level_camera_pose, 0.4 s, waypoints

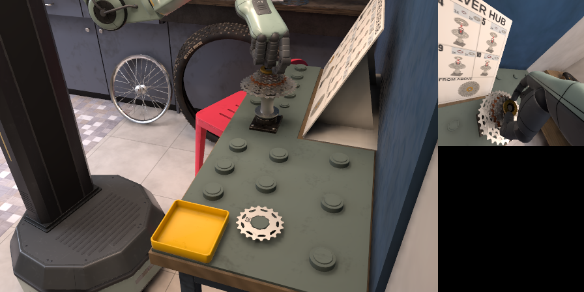R 103 385 851, -1 100 0, 38 1 -92, 18, tips 22 30 129, 24 82 131, 8 52 79, -13 49 71. Camera 530, -1 57 82, 100 3 0
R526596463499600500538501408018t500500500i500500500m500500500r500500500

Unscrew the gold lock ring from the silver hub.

R526596463500600500584500446003t501516493i503482491m500501497r499502497
